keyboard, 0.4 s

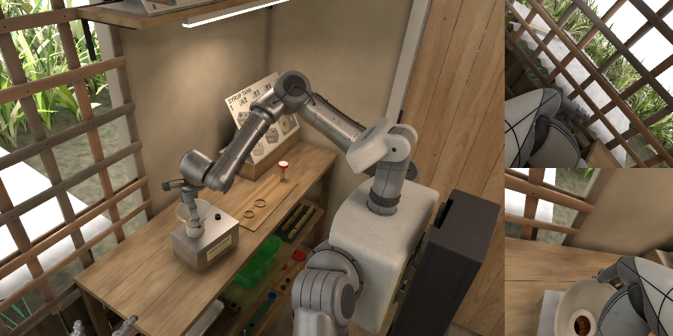R -182 741 840, 6 98 -18, -35 18 92, 104, tips 8 -13 132, 27 116 134, 6 99 136, -11 103 131. L -323 741 471, -8 21 97, 98 -16 12, 104, tips 9 10 133, 25 -112 135, 7 -113 135, -11 -113 131. Base. Camera 1728, 1 56 83, 100 -1 0

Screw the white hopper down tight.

R> r1 w1 e4 thumb 0 -5 0 index 0 7 -2 middle 0 4 0 ring 0 4 0
